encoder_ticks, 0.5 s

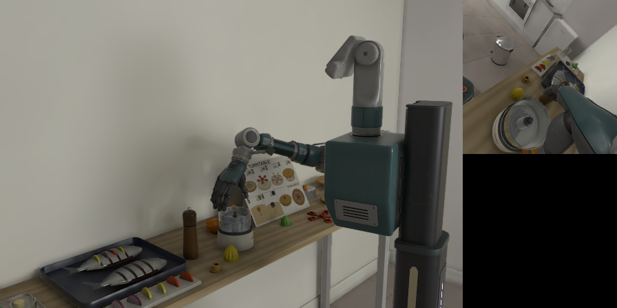R joints 66 43 -57 102 97 -79 -38, 495 -61 143, 1 -2 -100, -2 100 -2, 96, tips 14 -24 116, 21 118 117, 4 118 118, -13 119 114, -28 113 96. Torso joints 586. Base. Camera -310 1103 608, 56 -80 -21, -82 -57 -2
2796,2540,1395,3206,3156,1144,1611,96,14,-24,116,21,118,117,4,118,118,-13,119,114,-28,113,96,586,0,0,2048

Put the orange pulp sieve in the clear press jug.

2775,2576,1397,3204,3050,1229,1791,96,15,-25,116,21,118,116,4,119,118,-13,120,114,-28,116,94,586,0,0,2048
